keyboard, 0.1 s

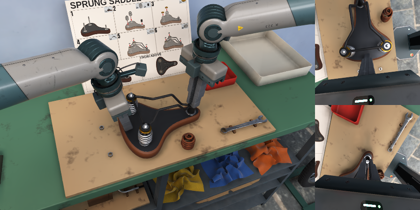R 152 582 569, 0 100 0, 60 0 -80, 12. L -40 615 490, 24 97 10, 38 0 -93, 0. Base. Camera 676, 5 73 68, 100 -8 0

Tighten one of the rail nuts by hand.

R> x12
